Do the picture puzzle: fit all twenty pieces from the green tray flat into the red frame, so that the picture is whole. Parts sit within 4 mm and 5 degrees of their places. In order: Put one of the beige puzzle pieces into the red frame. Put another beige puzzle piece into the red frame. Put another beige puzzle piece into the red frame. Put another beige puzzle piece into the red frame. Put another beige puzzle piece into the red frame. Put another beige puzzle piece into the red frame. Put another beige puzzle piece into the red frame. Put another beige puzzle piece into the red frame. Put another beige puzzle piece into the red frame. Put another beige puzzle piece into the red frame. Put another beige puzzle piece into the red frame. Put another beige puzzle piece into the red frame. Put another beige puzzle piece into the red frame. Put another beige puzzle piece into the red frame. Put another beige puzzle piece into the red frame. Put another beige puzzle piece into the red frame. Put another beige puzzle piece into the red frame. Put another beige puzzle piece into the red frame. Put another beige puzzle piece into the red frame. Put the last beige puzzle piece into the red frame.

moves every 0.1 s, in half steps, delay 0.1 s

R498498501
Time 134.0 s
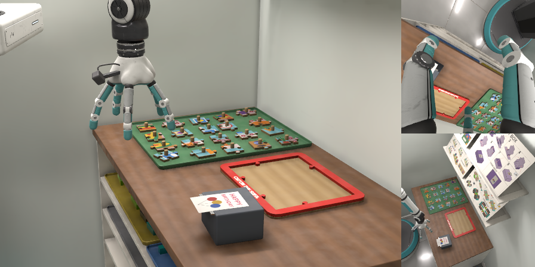C520 R463610561500600500504500600158t500410647i585472647m553573647r447573647l415472647e412463586

R496498506500502500500t500504500i496501500m498497500r502497500l504501500
R497498517500504500500t500507500i493502500m496494500r504494500l507502500
R498498537500508500500t500510500i491503500m494492500r506492500l509503500
R497498557500512500500t500510500i491503500m494492500r506492500l509503500
R495500579500514500500t500509500i490503500m494492500r506492500l510503500
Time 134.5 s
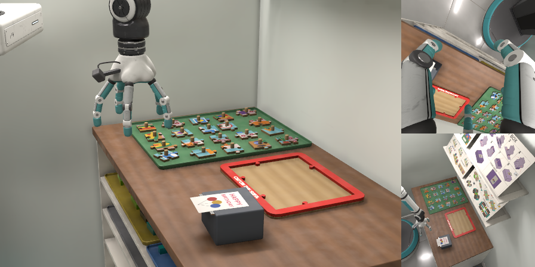C520 R463610567500600500508500600146t500419647i577475647m547565647r453565647l423475647e412462588

R496500598500514500500t500506500i490504500m494492500r506492500l510504500
R495498610500514500500t500505500i490504500m494491500r506491500l510504500
R496498612502514499500t500505500i490504500m494491500r506491500l510504500
R495498610502514499500t500506500i490503500m494491500r506491500l510503500
R495498610502514499500t500507500i489503500m493491500r507491500l511503500
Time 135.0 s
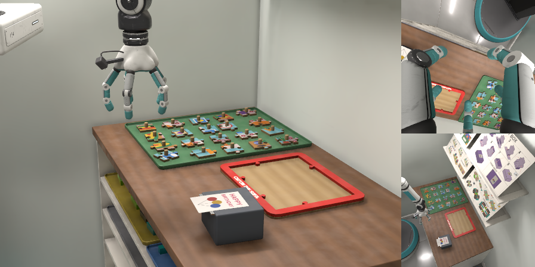C520 R463610594500600499521501598118t500430647i562480647m538553647r462553647l438480647e412459601

R496498612502512499500t500508500i489503500m493491500r507491500l511503500
R495500610502512499500t500509500i489503500m493491500r507491500l511503500
R495498610502514499500t500509500i489504500m493491500r507491500l511504500
R495498610503514501500t500509500i489504500m493491500r507491500l511504500
R495498610503514501500t500509500i489504500m493490500r507490500l511504500
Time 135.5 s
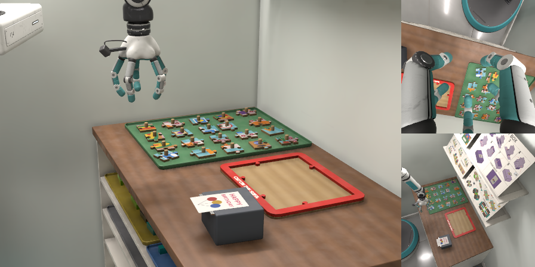C520 R462610624500600499534501594087t500443647i546485647m528539647r472539647l454485647e412459616

R495500610503514501500t500509500i489504500m493490500r507490500l511504500
R496500609502514499500t500510500i489504500m493490500r507490500l511504500
R496498609502514499500t500511499i488504499m493490499r507490499l511504499
R497498611502514499500t500511499i488503499m493490499r507490499l512503499
R495498610503514501500t500511500i488503500m493490500r507490500l512503500
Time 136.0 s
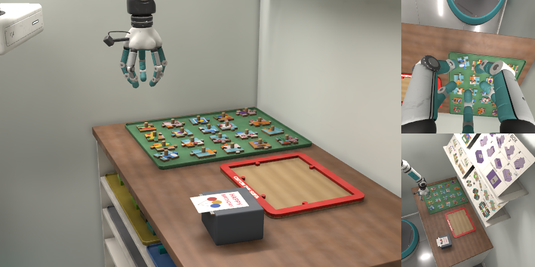C520 R461610654500600499546501589053t500458647i529491647m518525647r482525647l470491647e411461631

R495498610503512501500t500511500i495501500m497496500r503496500l505501500
R495498610503512501500t500511500i495502500m497496500r503496500l505502500
R496498600502514499500t500511500i497501500m498497500r502497500l504501500
R496500585502512499500t500504500i498501499m499498499r501498499l502501499
R496504563502508499500t500506497i488504494m492489494r508489494l512504494
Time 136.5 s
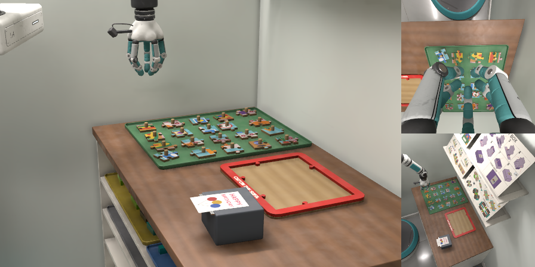C520 R460610683500600499557500582029t500475647i520493647m513517647r487517647l480493647e410466645

R496506542503506501500t500502500i499500500m499499500r501499500l501500500
R497506521t500502501i501500501m501501501r499501501l498500501
R499500507500502500500t500507497i493502496m496494496r504494496l507502496
Rt500500501i502499501m502502501r498502501l498499501
Rt500501500i500500501m499500500r501500500l500500501
